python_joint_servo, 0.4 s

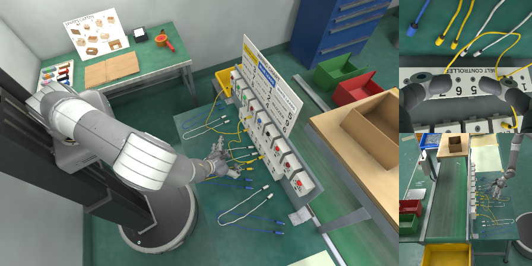R joints 65 78 20 114 -34 -44 -98, 537 -224 862, 74 10 -66, -3 99 11, 34, tips 0 -30 158, 30 125 157, 0 28 160, -30 124 157. Torso joints 988. Base. Camera 287 -576 1781, 17 53 -83, 87 -48 -13
arm.servo_j([1.134, 1.360, 0.343, 1.982, -0.591, -0.770, -1.717])
arm.gripper.move(0.034)
arm.move_thumb(0.000, -0.030, 0.158)
arm.move_index(0.030, 0.125, 0.157)
arm.move_middle(0.000, 0.028, 0.160)
arm.move_ring(-0.030, 0.124, 0.157)
torso.move(0.988)
base.move(0.000, 0.000, 0.000)

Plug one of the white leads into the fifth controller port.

arm.servo_j([1.097, 1.375, 0.352, 1.948, -0.562, -0.760, -1.717])
arm.move_index(0.030, 0.124, 0.157)
